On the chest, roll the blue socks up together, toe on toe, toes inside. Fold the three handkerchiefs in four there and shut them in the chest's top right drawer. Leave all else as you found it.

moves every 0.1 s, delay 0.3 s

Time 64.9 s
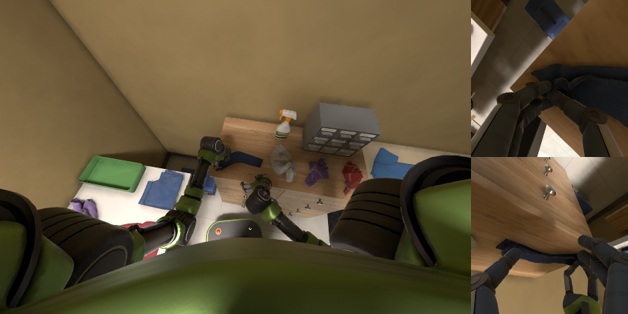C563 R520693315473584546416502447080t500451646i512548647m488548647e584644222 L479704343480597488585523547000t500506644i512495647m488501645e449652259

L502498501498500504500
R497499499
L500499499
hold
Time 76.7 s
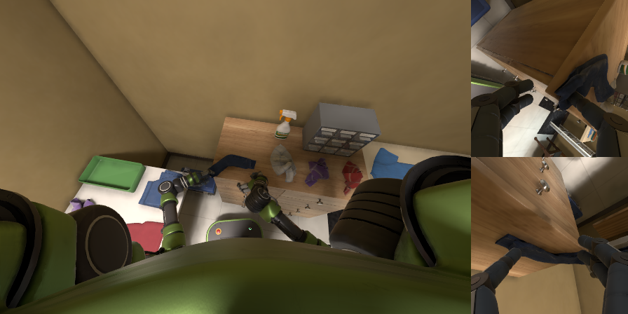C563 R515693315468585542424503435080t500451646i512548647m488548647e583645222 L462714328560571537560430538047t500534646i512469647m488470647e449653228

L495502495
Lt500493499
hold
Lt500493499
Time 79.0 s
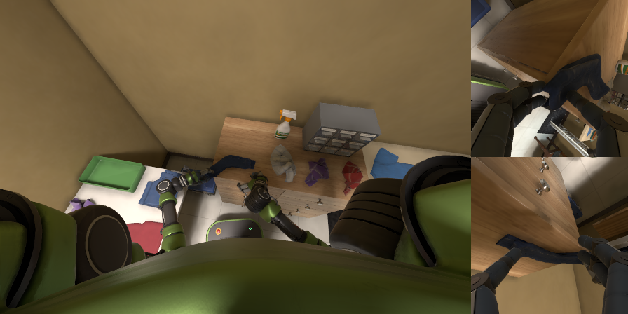C563 R515693315468585542424503435080t500451646i512548647m488548647e583645222 L462710328560571537560430538029t500533646i512487647m488488647e450652227

Li500501500m500506500
Li500501499m500506500
Lt500499500i500504499m500501500
Lt500493498i500508497m500504497
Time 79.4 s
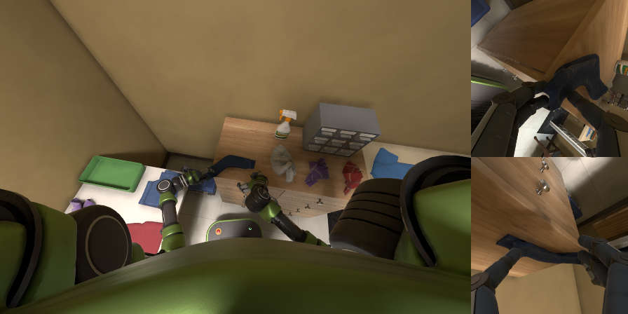C563 R516693315468585542424503435080t500451646i512548647m488548647e584645222 L462709328560571537560430538025t500533646i512490648m488493647e450652226

Lm500504497
Li500508497m500504498
Li500508497
Lt500499500m500503499
Lt500499500i500508497
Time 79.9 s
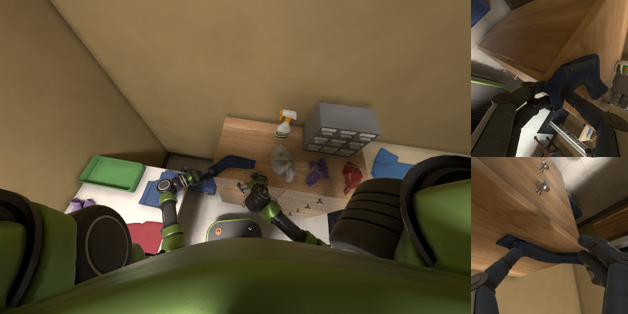C563 R516693315468585542424503435080t500451646i512548647m488548647e584645222 L463709328559572537561430538018t500528644i512490648m488497646e450652226

Lm500503499
Lt500499500m500504499
Li500509497
hold
hold
Lt500499500
hold
hold
Li500509497
Lm500504498
hold
hold
Lm500504499
hold
hold
Lt500499501
Li500509497
Lt500499500m500504498
Lt500499500i500510497m500505499
Lt500499500
Lt500499500
Lt500498500i500511496m500505498
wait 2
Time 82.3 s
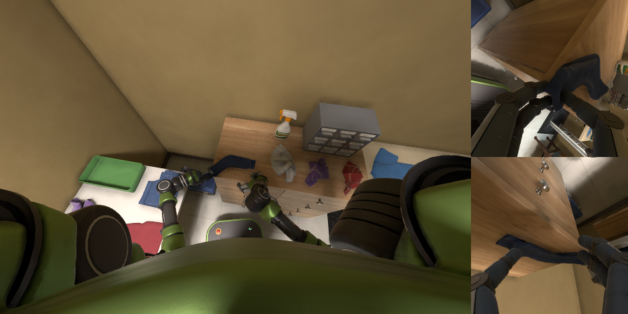C563 R516693315468585542424503435080t500451646i512548647m488548647e584645222 L462710328559572537561430538010t500523644i512492648m488499647e451652226

Lt500499500i500511496
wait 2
Lt500499500i500512496
L503499501
L503497501
L502495500
L503493500
L505493500
L506495501
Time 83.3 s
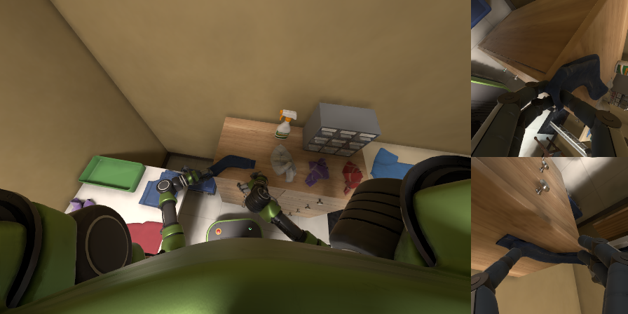C563 R516693315468585542424503435080t500451646i512548647m488548647e584645222 L462709328559572537561430538006t500520644i512493649m488502646e451652226

L507496501t500499499
L507498501
L507498501
Lt500499500
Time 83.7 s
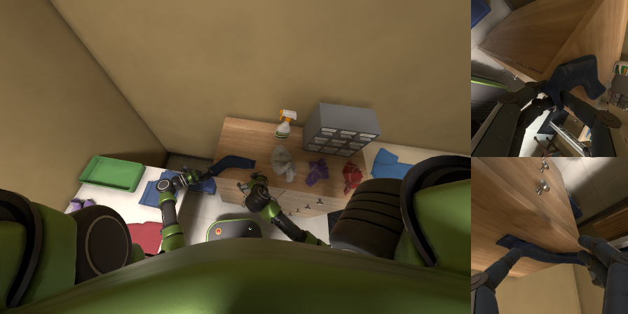C563 R516693315468585542424503435080t500451646i512548647m488548647e584645222 L463708328559572537561430538006t500521644i512491650m488503645e451652226

hold
R502500500 L506500500
hold
hold
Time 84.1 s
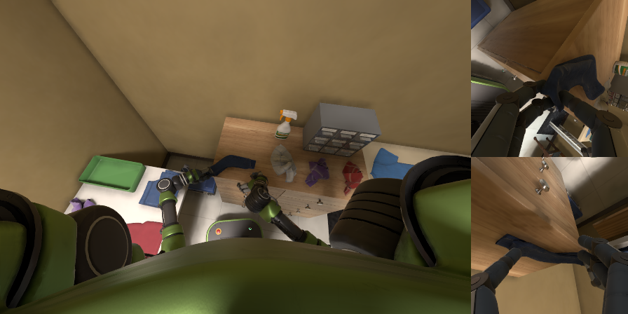C563 R516693315468585542424503435080t500451646i512548647m488548647e584645222 L463707329559572537561430538007t500520644i512489650m488503645e451652226

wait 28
L502499500
L499498499
L499496499
L500493499
L500493500t500498500i500505498m500502499
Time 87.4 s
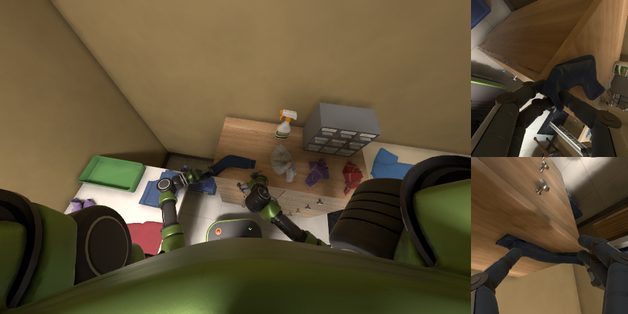C563 R516693315468585542424503435080t500451646i512548647m488548647e584645222 L463707329559572537561431538007t500520644i512489650m488503645e451652226

L500494499t500500501i500498501m500497501
L500496499t500498501
Lt500497501
Lt500496501
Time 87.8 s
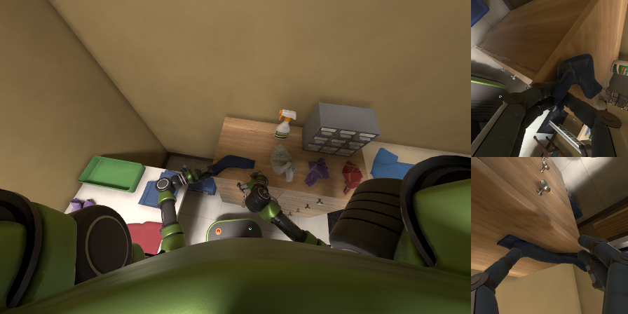C563 R515693315468585542424503435080t500451646i512548647m488548647e583645222 L462705329559571537561430538000t500520644i512503645m488503645e450652226

Lt500496500
Lt500495500
Lt500494500
Lt500494500
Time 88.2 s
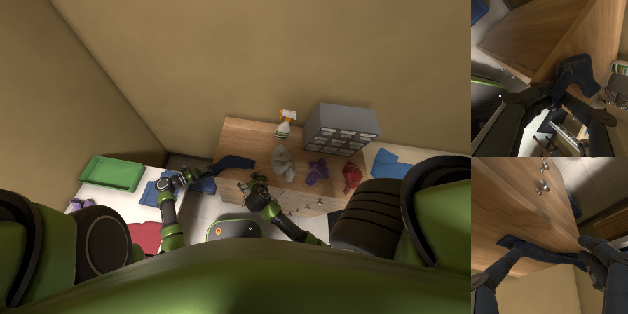C563 R516693315468585542424503435080t500451646i512548647m488548647e583645222 L463705329560571537560430538000t500517646i512500647m488499647e450652225

Lt500493500
Lt500494497i500504498m500505498
Lt500486493i500511495m500512495
Lt500479489i500517491m500518491
Lt500477488i500518490m500518490
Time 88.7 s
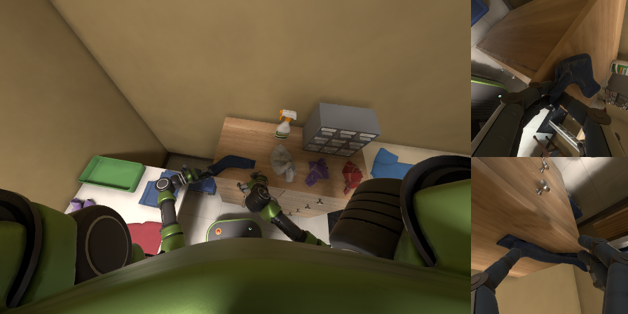C563 R516693315468585542424503435080t500451646i512548647m488548647e583645222 L463705329560571537560430538000t500513647i512498647m488497648e450652225

Lm500518490
hold
Li500517491
L501499500498500503500
L501498500495500506500
L502498501492500510500
L501497501490500511500
L502497501489500512500
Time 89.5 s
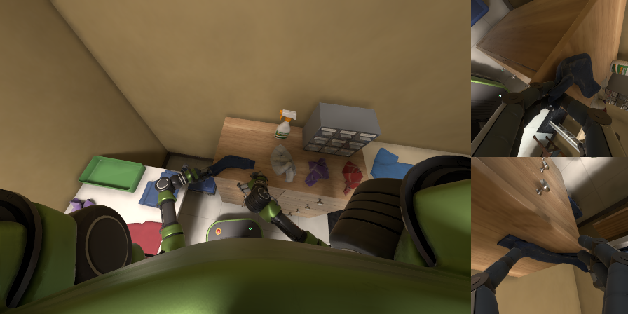C563 R516693315468585542424503435080t500451646i512548647m488548647e583645222 L463705329559572537561430538000t500512645i512500647m488498647e450652225

L502496502489500513500
L502496502488500514500
L503496502488500514500
L503496502487500515500
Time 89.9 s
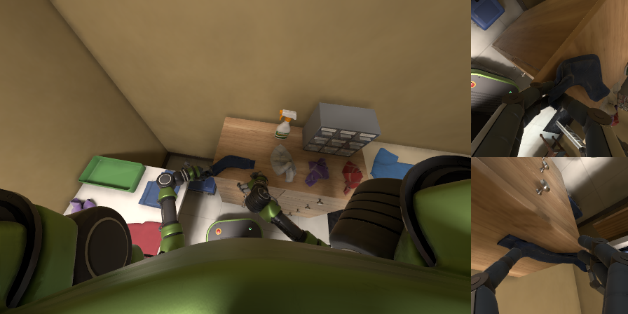C563 R516693315468585542424503435080t500451646i512548647m488548647e583645222 L463704329551581529568442544000t500512645i512500647m488498647e449652225

L503496502487500515500
L503496503487500515500
L504496503487500515500
L504496503487500516500
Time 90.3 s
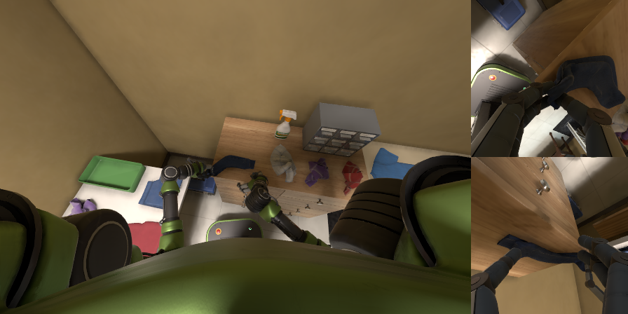C563 R516693315468585542424503435080t500451646i512548647m488548647e583645222 L464704330538591517576459551000t500512645i512500647m488498647e447653227

L505496504486500516500
L505496504486500516500
L505497504486500516500
L506497505486500517500
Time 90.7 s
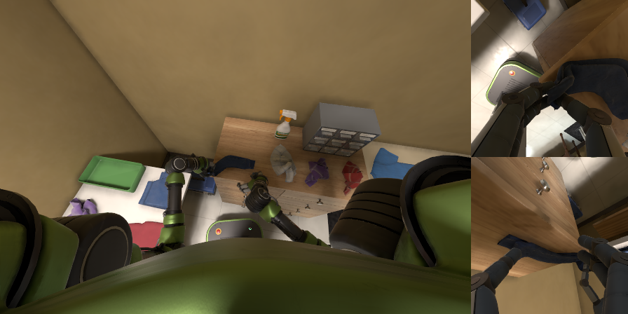C563 R516693315468585542424503435080t500451646i512548647m488548647e583645222 L464703330522598504581480555000t500512645i512500647m488498647e444653232

L506497505486500517500
L507497506486499517500
L507498505486499516500
L507499506486500516500
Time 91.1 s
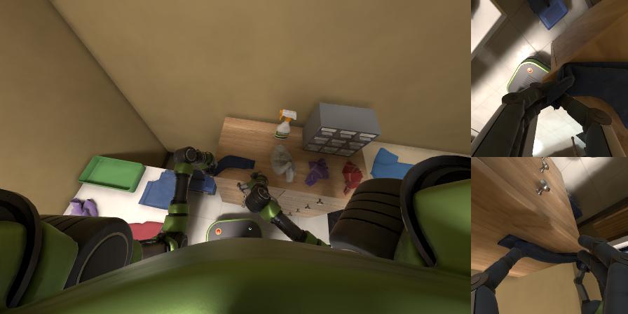C563 R516693315468585542424503435080t500451646i512548647m488548647e583645222 L465702331504599489583503556000t500511645i512499647m488498647e443654242

L507499505486500515500
L507499506487500515500
L508499506487500515500
L508500505488500514500
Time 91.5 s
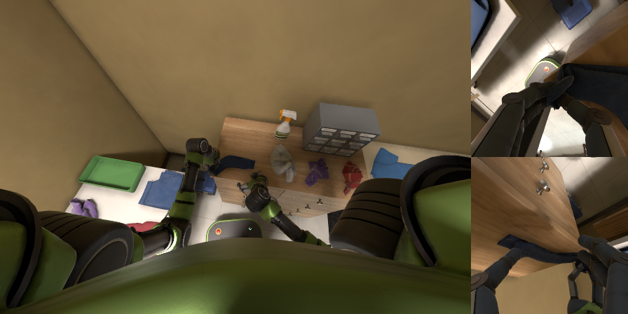C563 R515693315468585542424503435080t500451646i512548647m488548647e583645222 L467702333486595473579527555000t500511645i512499647m488498647e446653254

L508500505488500514500
L507501505489500513500
L507501505489500513500
L506501505489500512500
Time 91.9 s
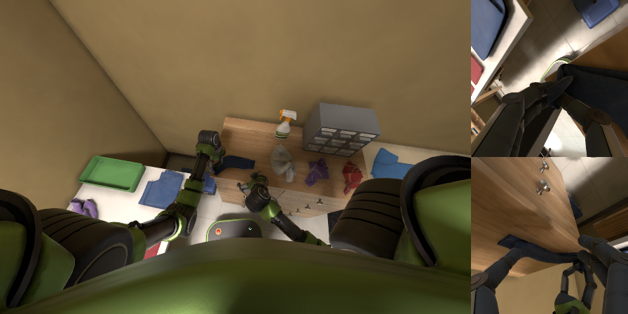C563 R515693315468585542424503435080t500451646i512548647m488548647e583645222 L469702334471587460573547549000t500511645i512499647m488498647e450651265

L506502505490500512500
L504501504493500509500
L503500502496500505500
hold
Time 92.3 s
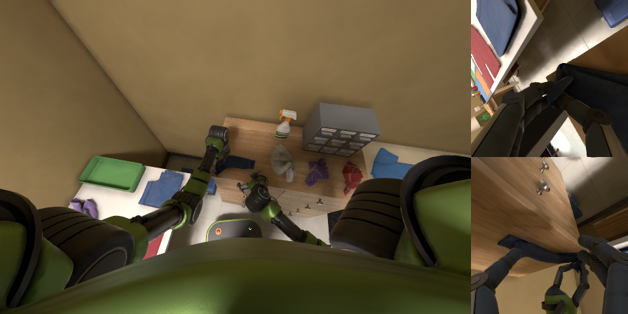C563 R515693315468585542424503435080t500451646i512548647m488548647e583645222 L471702336459576450565563542000t500511645i512499647m488498647e455647275

hold
hold
L502500501
L505501504
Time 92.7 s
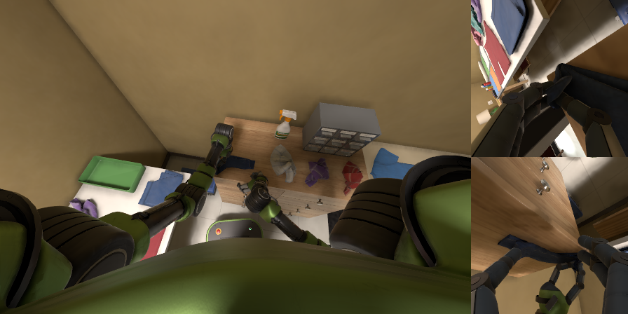C563 R515693315468585542424503435080t500451646i512548647m488548647e583645221 L472702337454569445560570538000t500511645i512499647m488498647e457644280

L508501506
L509502508
L509502507
L508503506
